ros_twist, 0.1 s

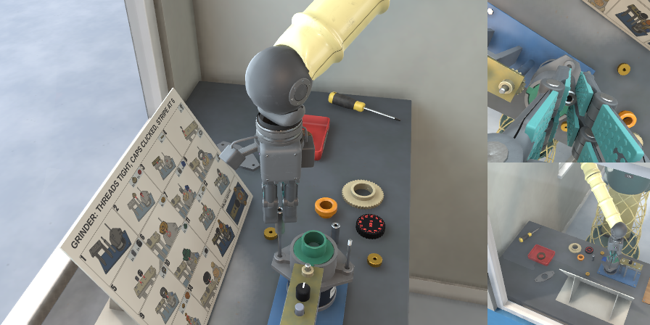R 876 12 203, 0 0 -100, 12 -99 0, 9. Base. Camera 845 585 760, 11 -77 -63, -99 -10 -5

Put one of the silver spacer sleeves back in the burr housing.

twist: {linear: {x: -0.008, y: -0.003, z: -0.118}, angular: {x: 0.00, y: 0.00, z: 0.00}}
gripper: {position: 0.000}
cmd_vel: {linear: {x: 0.000, y: 0.000}, angular: {z: 0.00}}
